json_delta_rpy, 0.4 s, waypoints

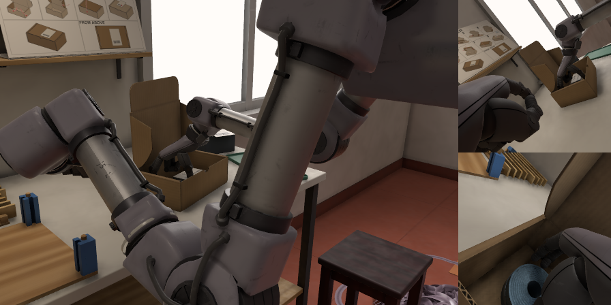R 612 -161 36, -3 6 -100, 91 42 0, 85, tips 15 -4 124, 25 97 125, 5 97 126, -11 40 66, -27 38 59. L 494 182 176, 28 -34 -90, -56 70 -44, 0, tips 33 -78 94, 27 -111 121, 5 -40 64, -11 -37 59, -27 -36 54. Base. Camera -124 616 472, 55 -77 -31, -81 -59 3

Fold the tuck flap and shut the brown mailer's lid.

{"right": {"position": {"x": -15.5, "y": -4.7, "z": 69.0}, "thumb": {"thumb_x": 0.1, "thumb_y": 0.9, "thumb_z": 0.0}, "index": {"index_x": 0.1, "index_y": 0.2, "index_z": -0.1}, "middle": {"middle_x": 0.0, "middle_y": 0.2, "middle_z": 0.0}, "ring": {"ring_x": -0.1, "ring_y": -0.1, "ring_z": 0.0}, "little": {"little_x": -0.3, "little_y": 0.1, "little_z": -0.5}}, "left": {"position": {"x": -2.5, "y": -1.4, "z": -1.9}, "thumb": {"thumb_x": 0.0, "thumb_y": 0.1, "thumb_z": 0.0}, "index": {"index_x": 0.2, "index_y": -0.6, "index_z": -0.7}, "middle": {"middle_x": 0.0, "middle_y": -0.7, "middle_z": -0.3}, "ring": {"ring_x": 0.2, "ring_y": -0.1, "ring_z": -0.3}, "little": {"little_x": 0.2, "little_y": 0.8, "little_z": 0.2}}, "base": {"forward": 0.1, "left": 0.1, "turn_left": 0.0}}
